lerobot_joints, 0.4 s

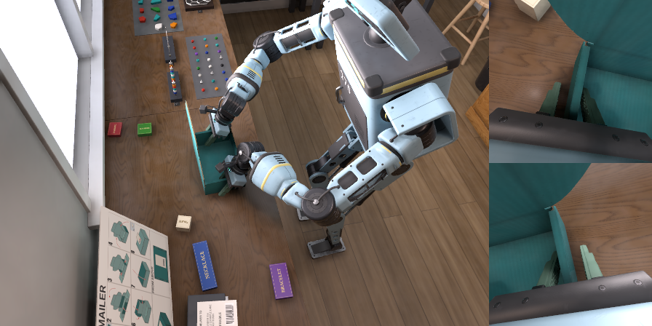R joints 69 26 -72 88 28 -73 60, 578 -128 25, 50 -1 -87, 3 -100 2, 34. L joints 77 24 -85 89 31 -74 76, 563 104 25, 50 5 -86, 6 -100 -3, 34. Torso joints 466. Base. Camera 662 831 1252, -14 -55 -82, -98 20 3
{"right_j1.pos": 69.0, "right_j2.pos": 25.8, "right_j3.pos": -71.6, "right_j4.pos": 88.4, "right_j5.pos": 28.4, "right_j6.pos": -72.9, "right_j7.pos": 60.1, "right_grip.pos": 31, "left_j1.pos": 77.0, "left_j2.pos": 23.7, "left_j3.pos": -84.6, "left_j4.pos": 89.2, "left_j5.pos": 31.0, "left_j6.pos": -74.3, "left_j7.pos": 75.6, "left_grip.pos": 31, "t1.pos": 466.3, "forward.pos": 0.0, "left.pos": 0.0, "turn_left.pos": 0.0}

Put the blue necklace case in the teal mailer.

{"right_j1.pos": 69.1, "right_j2.pos": 26.6, "right_j3.pos": -72.5, "right_j4.pos": 89.6, "right_j5.pos": 27.4, "right_j6.pos": -71.1, "right_j7.pos": 61.3, "right_grip.pos": 31, "left_j1.pos": 76.8, "left_j2.pos": 23.8, "left_j3.pos": -84.7, "left_j4.pos": 89.9, "left_j5.pos": 29.2, "left_j6.pos": -73.5, "left_j7.pos": 76.4, "left_grip.pos": 31, "t1.pos": 468.1, "forward.pos": 0.0, "left.pos": 0.1, "turn_left.pos": 0.0}
